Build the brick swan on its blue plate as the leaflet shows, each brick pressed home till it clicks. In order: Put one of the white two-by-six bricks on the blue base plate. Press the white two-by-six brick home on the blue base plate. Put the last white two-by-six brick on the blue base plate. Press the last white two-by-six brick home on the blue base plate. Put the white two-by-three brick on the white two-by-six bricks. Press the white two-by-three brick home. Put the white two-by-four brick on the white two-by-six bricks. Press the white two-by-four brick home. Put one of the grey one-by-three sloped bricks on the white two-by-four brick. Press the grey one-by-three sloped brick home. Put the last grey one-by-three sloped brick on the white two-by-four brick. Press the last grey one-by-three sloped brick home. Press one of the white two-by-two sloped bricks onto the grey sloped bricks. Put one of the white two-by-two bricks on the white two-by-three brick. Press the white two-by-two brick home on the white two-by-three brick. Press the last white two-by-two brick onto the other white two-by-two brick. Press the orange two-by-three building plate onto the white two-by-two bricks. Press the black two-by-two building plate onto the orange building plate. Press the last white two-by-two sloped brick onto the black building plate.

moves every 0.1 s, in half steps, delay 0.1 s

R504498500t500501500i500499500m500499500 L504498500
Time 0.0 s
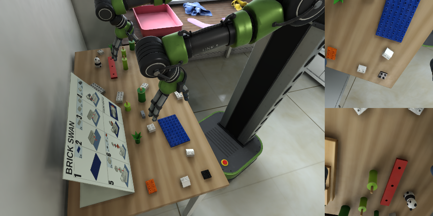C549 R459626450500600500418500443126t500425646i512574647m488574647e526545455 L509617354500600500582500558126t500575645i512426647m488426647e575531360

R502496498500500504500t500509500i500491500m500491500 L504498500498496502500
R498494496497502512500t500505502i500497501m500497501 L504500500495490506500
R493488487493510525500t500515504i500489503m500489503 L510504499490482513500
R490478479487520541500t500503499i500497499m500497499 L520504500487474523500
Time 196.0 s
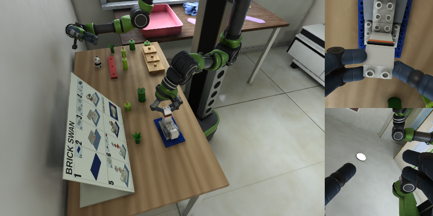C549 R415607448569487429563558551057t500462645i512537646m488537647e470610516 L508651376505600500407505464025t500521628i512479630m488479630e580618441

hold
L502504500
L502508502
L504512502
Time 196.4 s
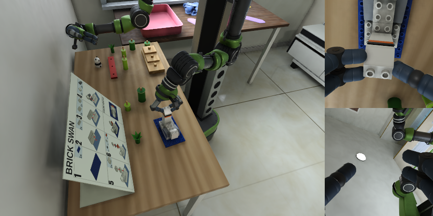C549 R415607448569487429563558551057t500462645i512537646m488537647e470610516 L508651376505600500407505464025t500521628i512479630m488479630e580618441

L504516502
L506518503
L506518503502500498500
L506516505
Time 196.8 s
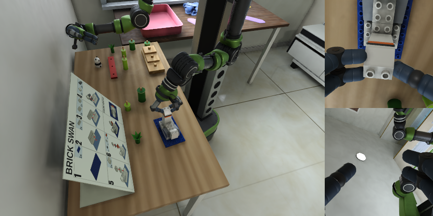C549 R415607448569487429563558551057t500462645i512537646m488537647e470610516 L508652376505600500407504464025t500521628i512479630m488479629e580618442

hold
hold
L504506502502500500500t500494498i500506498m500506498
L502500500500500502500t500500501i500501500m500501500
L502496500t500501500i500499500m500499500
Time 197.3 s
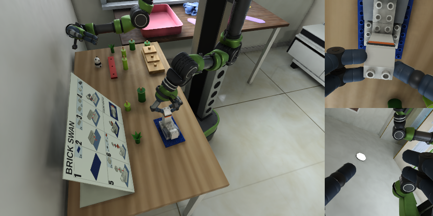C549 R415607448569487429563558551057t500462645i512537646m488537647e470610516 L508652376505600501407505464026t500522628i512479630m488479629e580618442

L502494500t500502500i500497500m500497500
L502486500t500503500i500496500m500496500
L502474500t500508500i500492500m500492500
L506448499t500517512i500484511m500484511
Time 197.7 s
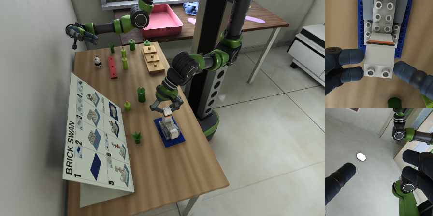C549 R415607448569487429563558551057t500462645i512537646m488537647e470610516 L508650376504600500407504464035t500526628i512474630m488474630e580619442

L515430496t500521517i500478517m500478517
L548428485t500516514
L586442473
L619468463t500504502
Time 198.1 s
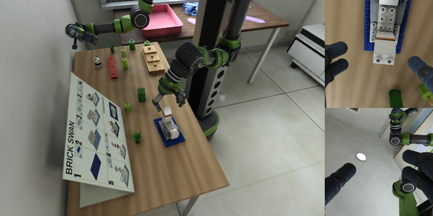C549 R415607448569487429563558551057t500462645i512537646m488537647e470610516 L512640375504600500407504464076t500546644i512453646m488453646e578619440

L629490460t500503501
L623504462
L604508468
L579508477500500498500
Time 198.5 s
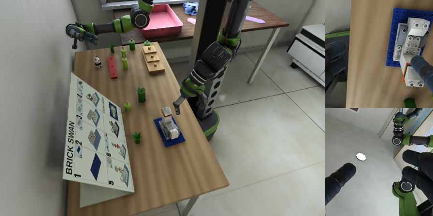C549 R415607448569487429563558551057t500462645i512537646m488537647e470610516 L534638368503600500407503464080t500550645i512452647m488452647e578618446

L552506484
L529502491
hold
hold
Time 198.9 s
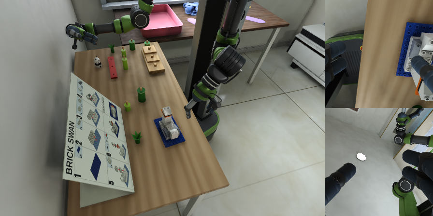C549 R415607448569487429563558551057t500462645i512537646m488537647e470610516 L541639366504600500407504464080t500550645i512452647m488452647e577618447

hold
hold
hold
hold
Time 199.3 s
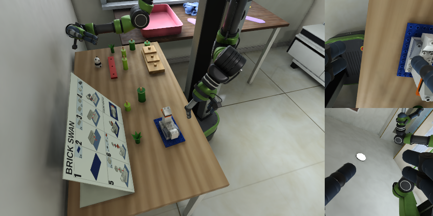C549 R415607448569487429563558551057t500462645i512537646m488537647e470610516 L541639365505600500407504464080t500550645i512452647m488452647e577618447

hold
hold
hold
hold
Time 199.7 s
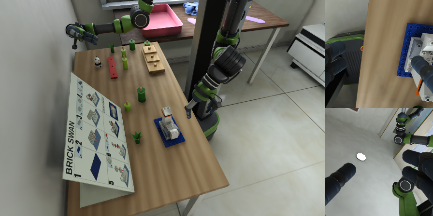C549 R415607448569487429563558551057t500462645i512537646m488537647e470610516 L541639365505600500407504464080t500550645i512452647m488452647e577618447

done
